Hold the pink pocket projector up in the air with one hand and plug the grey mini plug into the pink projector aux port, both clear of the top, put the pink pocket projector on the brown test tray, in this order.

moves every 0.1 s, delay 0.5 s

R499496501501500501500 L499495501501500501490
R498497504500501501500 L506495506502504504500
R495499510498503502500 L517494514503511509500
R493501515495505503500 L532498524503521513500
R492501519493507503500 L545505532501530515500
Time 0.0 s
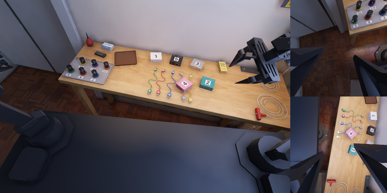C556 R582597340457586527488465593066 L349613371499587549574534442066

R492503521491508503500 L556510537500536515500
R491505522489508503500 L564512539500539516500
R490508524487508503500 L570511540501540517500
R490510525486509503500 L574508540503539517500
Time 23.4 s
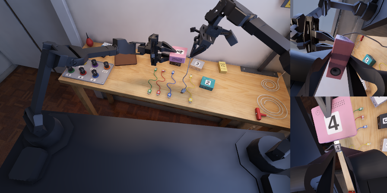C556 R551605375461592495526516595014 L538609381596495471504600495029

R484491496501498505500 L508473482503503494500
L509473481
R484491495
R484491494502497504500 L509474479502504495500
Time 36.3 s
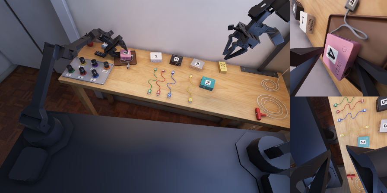C556 R580596363460591495523515596035 L467665448564577506424564489066

L484426504
L483418505506500499500
L484415506
L486418505
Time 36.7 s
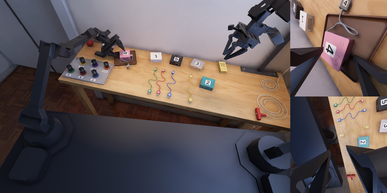C556 R580596363460591495523515596035 L462662449564577506424564489066

L490430503
L493443502
L497455502
hold
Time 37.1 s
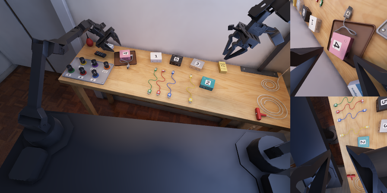C556 R580596363460591495523515596035 L457647449564577506424564489066

hold
hold
hold
hold
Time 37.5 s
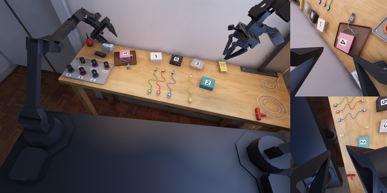C556 R580596363460591495523515596035 L454636449564577506424564489066

hold
hold
hold
hold
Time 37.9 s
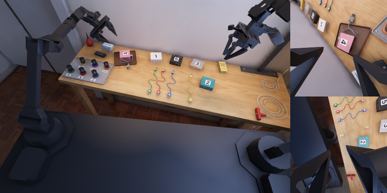C556 R580596363460591495523515596035 L454636449564577506424564489066

hold
hold
hold
hold
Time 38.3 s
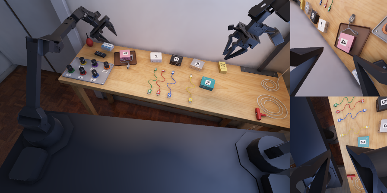C556 R580596363460591495523515596035 L454636449564577506424564489066

hold
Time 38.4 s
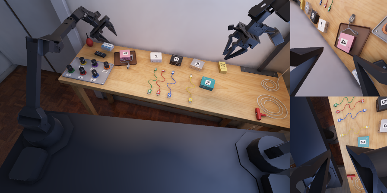C556 R580596363460591495523515596035 L454636449564577506424564489066

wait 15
L500472502
done
